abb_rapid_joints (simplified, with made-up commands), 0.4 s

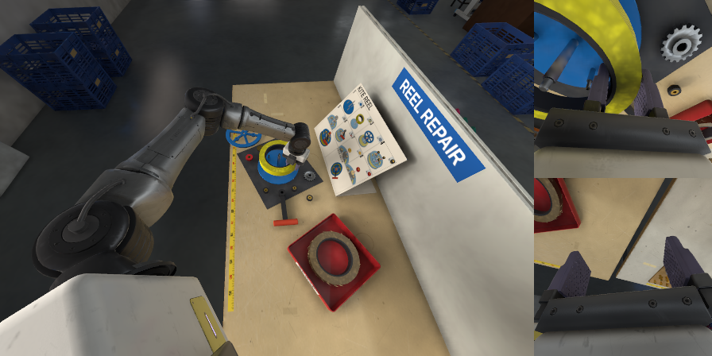R joints 104 72 -94 125 99 -95 53, 400 -340 361, 0 0 -100, 0 -100 0, 94. L joints 76 47 -103 82 83 -66 -122, 563 332 89, 0 0 -100, 35 -94 0, 32. Torso joints 409. Head 52 60. Camera 200 52 741, 30 39 -87, 79 -61 0
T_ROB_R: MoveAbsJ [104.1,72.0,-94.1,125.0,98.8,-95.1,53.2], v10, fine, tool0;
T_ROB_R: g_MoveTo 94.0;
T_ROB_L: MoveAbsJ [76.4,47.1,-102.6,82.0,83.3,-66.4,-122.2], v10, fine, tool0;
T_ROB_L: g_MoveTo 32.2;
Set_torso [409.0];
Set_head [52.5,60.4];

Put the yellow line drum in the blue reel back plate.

T_ROB_L: MoveAbsJ [75.3,46.5,-102.7,80.9,82.8,-65.7,-122.4], v30, fine, tool0;
T_ROB_L: g_MoveTo 0.0;
Set_head [52.3,60.4];
